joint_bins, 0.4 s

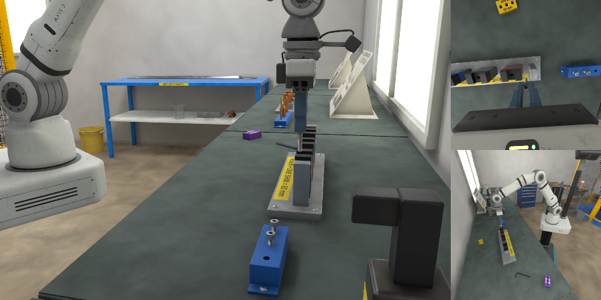R joints 57 33 85 0 62 -1, 384 -501 169, 0 0 -100, -83 -56 0, 12. Torso joints 499. Base. Camera -192 -951 323, 63 73 -27, 75 -66 -2

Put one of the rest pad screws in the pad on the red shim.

117 132 127 128 126 139 0 128 128 128 128
